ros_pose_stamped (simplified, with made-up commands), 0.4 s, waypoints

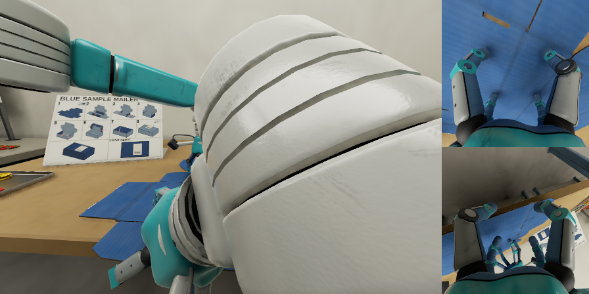R 330 67 32, 50 44 -75, 56 50 66, 79, tips 0 -46 123, 47 0 123, 0 46 123, -46 0 123. L 567 40 15, 0 0 -100, 44 90 0, 105, tips 0 59 123, 59 0 123, 0 -59 123, -60 0 123. Base. Head 0 14. Camera 170 0 207, 97 0 -25, 0 -100 0
right_pose: {position: {x: 0.3300, y: 0.0667, z: 0.0316}, orientation: {x: 0.383, y: 0.853, z: 0.325, w: 0.145}}
right_gripper: {position: 0.0790}
right_thumb: {thumb_x: 0.0000, thumb_y: -0.0464, thumb_z: 0.1230}
right_index: {index_x: 0.0467, index_y: 0.0000, index_z: 0.1233}
right_middle: {middle_x: 0.0000, middle_y: 0.0460, middle_z: 0.1234}
right_ring: {ring_x: -0.0460, ring_y: 0.0000, ring_z: 0.1234}
left_pose: {position: {x: 0.5667, y: 0.0405, z: 0.0146}, orientation: {x: -0.224, y: -0.975, z: 0.002, w: 0.000}}
left_gripper: {position: 0.1051}
left_thumb: {thumb_x: 0.0000, thumb_y: 0.0593, thumb_z: 0.1234}
left_index: {index_x: 0.0594, index_y: 0.0000, index_z: 0.1231}
left_middle: {middle_x: 0.0000, middle_y: -0.0591, middle_z: 0.1235}
left_ring: {ring_x: -0.0597, ring_y: 0.0000, ring_z: 0.1232}
base: {forward: 0.0000, left: 0.0000, turn_left: 0.000}
head: {pan: 0.001, tilt: 0.249}

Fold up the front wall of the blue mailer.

right_pose: {position: {x: 0.3512, y: 0.0649, z: 0.0223}, orientation: {x: 0.383, y: 0.853, z: 0.325, w: 0.144}}
right_index: {index_x: 0.0472, index_y: 0.0000, index_z: 0.1229}
right_middle: {middle_x: 0.0000, middle_y: 0.0463, middle_z: 0.1234}
right_ring: {ring_x: -0.0463, ring_y: 0.0000, ring_z: 0.1234}
left_pose: {position: {x: 0.5654, y: 0.0404, z: 0.0069}, orientation: {x: -0.224, y: -0.975, z: -0.003, w: -0.001}}
left_gripper: {position: 0.1067}
left_thumb: {thumb_x: 0.0000, thumb_y: 0.0600, thumb_z: 0.1233}
left_index: {index_x: 0.0594, index_y: 0.0000, index_z: 0.1237}
left_middle: {middle_x: 0.0000, middle_y: -0.0611, middle_z: 0.1235}
left_ring: {ring_x: -0.0610, ring_y: 0.0000, ring_z: 0.1231}
